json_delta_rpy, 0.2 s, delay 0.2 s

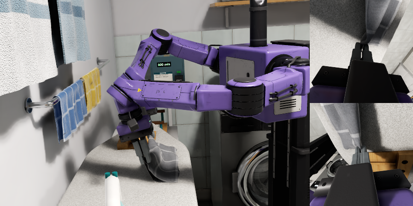R 480 -15 209, -22 8 -97, 91 -35 -23, 2. L 559 191 209, -22 8 -97, -91 35 23, 8. Base. Camera 803 1156 612, -28 -93 -23, -95 30 -7

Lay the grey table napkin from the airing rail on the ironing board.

{"right": {"position": {"x": 12.5, "y": -4.9, "z": -11.3}, "rotation": {"roll": 0.7, "pitch": 1.6, "yaw": 0.0}, "grip": 0.00}, "left": {"position": {"x": 13.0, "y": -4.7, "z": -12.4}, "rotation": {"roll": 0.7, "pitch": 1.4, "yaw": 0.0}, "grip": 0.07}}
